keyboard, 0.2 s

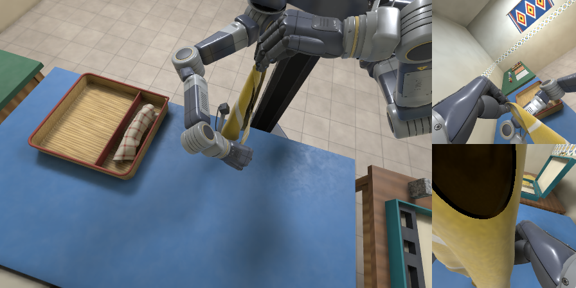R 140 644 295, 16 91 39, 92 0 -38, 0, tips 15 38 125, 22 50 126, 3 47 126, -13 47 122, -27 49 109. L 121 287 340, -48 87 13, 84 50 -23, 0, tips 14 -39 126, 21 -50 125, 4 -48 126, -13 -47 122, -27 -49 109. Base. Camera 817, 8 89 44, 100 -9 0

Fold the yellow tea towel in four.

R> thumb 1 3 -1 index 0 -2 -1
